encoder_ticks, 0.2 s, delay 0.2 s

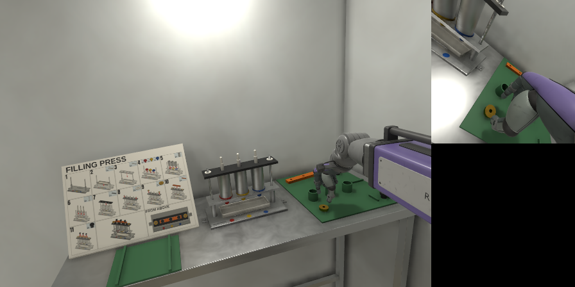R joints 8 87 14 6 -51 -10, 650 -53 927, 0 0 -100, 100 0 0, 22, tips 15 19 122, 15 76 123, 6 36 87, -9 32 78, -18 32 70. Torso joints 650. Base. Camera 8 356 1366, 95 -12 -29, -16 -98 -14
2139,3043,14,2120,1467,1929,22,15,19,122,15,76,123,6,36,87,-9,32,78,-18,32,70,650,0,0,2048

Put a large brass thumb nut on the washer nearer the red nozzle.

2139,3023,14,2121,1488,1927,22,15,19,122,14,76,123,6,37,87,-9,31,78,-17,32,70,650,0,0,2048
